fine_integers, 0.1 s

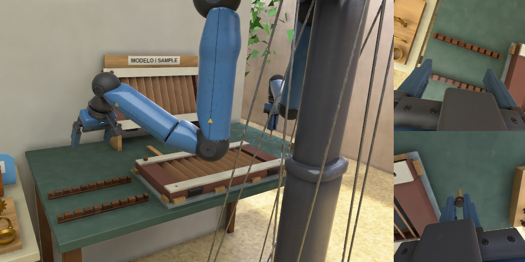R 397 -518 126, 0 0 -100, -13 -99 0, 16. L 419 391 216, 52 0 -85, 0 -100 0, 94. Base. Camera -503 769 558, 72 -63 -30, -65 -76 5
39669,-51842,12647,31318,-2044,-37,1648,41923,39078,21592,-30203,-43,-8530,9400,0,0,0

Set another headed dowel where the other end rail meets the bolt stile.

42150,-47333,12618,31361,-2046,9,48,41943,39100,21575,-30210,-40,-8534,9400,13,13,5
